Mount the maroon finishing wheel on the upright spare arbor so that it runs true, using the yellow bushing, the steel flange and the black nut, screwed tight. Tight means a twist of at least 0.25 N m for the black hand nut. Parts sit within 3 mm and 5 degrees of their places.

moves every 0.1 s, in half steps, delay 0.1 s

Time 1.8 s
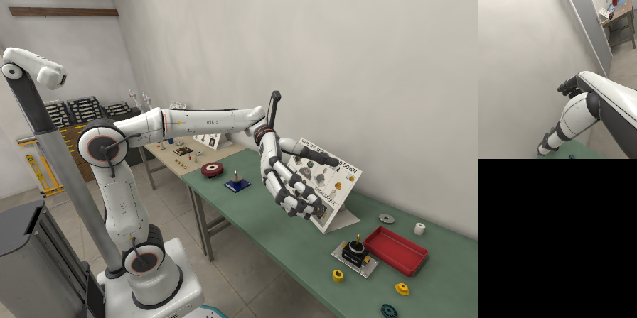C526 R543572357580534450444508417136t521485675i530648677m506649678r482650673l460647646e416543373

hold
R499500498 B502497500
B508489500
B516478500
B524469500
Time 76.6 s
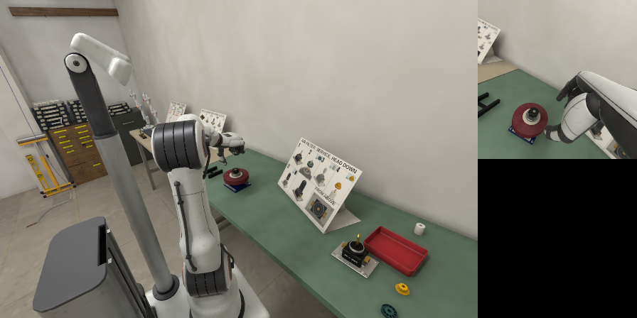C526 R480622502503594534571474566048t522519677i521615678m509562605r486557593l470556585e467543355

hold
hold
hold
hold
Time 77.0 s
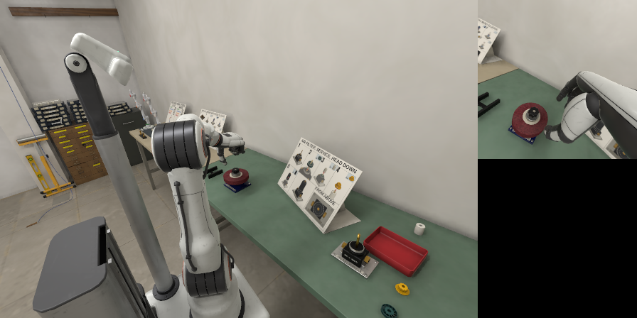C526 R480622502503594534571474566048t522519677i521615678m509562605r486557593l470556585e467543355

hold
hold
hold
hold
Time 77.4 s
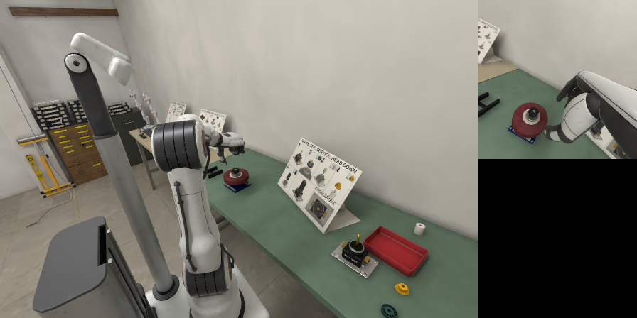C526 R480622502503594534571474566048t522519677i521615678m509562605r486557593l470556585e467543355

done
